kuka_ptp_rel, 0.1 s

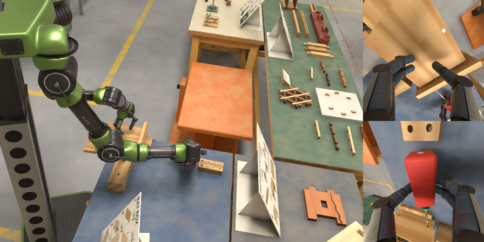R joints 8 19 68 61 -81 99, 605 -150 835, 2 36 -93, -36 -87 -34, 35, tips 0 -26 144, 12 26 146, -12 26 146. L joints -45 -12 122 -36 -91 -121, 355 39 901, 0 0 -100, 93 36 0, 34, tips 0 26 146, 12 -25 146, -12 -25 146. Torso joints 677. Base. Camera 104 -1306 2108, 29 72 -64, 95 -30 9

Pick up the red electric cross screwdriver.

R: PTP_REL {A1 0.02, A2 -0.28, A3 0.22, A4 0.24, A5 -0.06, A6 0.05}
R: GRIP(20.5)
L: GRIP(34.6)
